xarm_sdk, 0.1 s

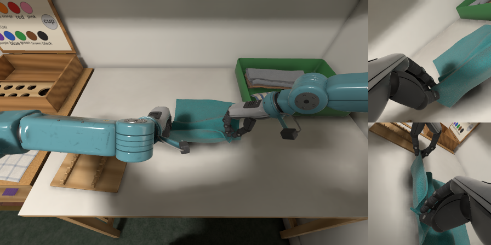R 474 -149 79, -7 7 -100, 54 84 3, 0, tips 17 42 123, 23 56 125, 4 55 124. L 478 51 81, 18 -11 -98, -98 1 -18, 0, tips 16 -42 123, 21 -59 125, 4 -54 123. Base. Head 0 52. Camera 166 0 520, 62 0 -78, 0 -100 0
right.set_servo_cartesian([473.8, -149.4, 79.3, 178.5, -5.5, 147.2])
right.set_gripper_position(0)
right.move_thumb(16.8, 42.0, 122.7)
right.move_index(22.7, 55.7, 125.1)
right.move_middle(4.1, 54.6, 124.0)
left.set_servo_cartesian([477.8, 51.4, 80.6, -169.7, -6.1, -91.4])
left.set_gripper_position(0)
left.move_thumb(16.3, -41.8, 122.7)
left.move_index(20.9, -58.5, 125.1)
left.move_middle(4.4, -54.4, 123.3)
base.move(0.0, 0.0, 0.0)
head.move(0.0, 51.6)

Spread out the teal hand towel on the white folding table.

right.set_servo_cartesian([449.9, -150.6, 60.3, 182.2, -5.9, 151.8])
right.move_thumb(17.8, 62.4, 113.5)
right.move_index(19.5, 39.7, 118.3)
right.move_middle(4.8, 49.4, 121.1)
left.set_servo_cartesian([455.5, 52.2, 60.8, -172.6, -5.9, -91.1])
left.move_thumb(17.9, -62.2, 113.6)
left.move_index(19.9, -41.2, 118.0)
left.move_middle(4.7, -50.8, 121.6)
